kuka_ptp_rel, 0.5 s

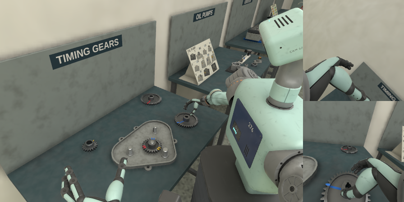R joints -57 20 33 127 48 -41 70, 136 -521 75, 52 19 -83, 35 -94 0, 53, tips 13 7 105, 20 73 105, 5 73 105. L joints 23 94 -11 122 106 -5 87, 462 239 496, 25 -97 3, -97 -25 1, 81, tips 13 10 103, 18 -89 104, 3 -89 105. Torso joints 357. Camera 366 483 805, 0 -83 -55, -100 -1 2

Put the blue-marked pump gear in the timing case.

R: PTP_REL {A1 0.73, A2 -0.96, A3 0.08, A4 0.07, A5 -1.06, A6 -0.80, A7 0.84}
R: GRIP(56.1)
L: PTP_REL {A1 -0.25, A2 -0.16, A3 0.32, A4 -0.04, A5 0.12, A6 -0.18, A7 -0.12}
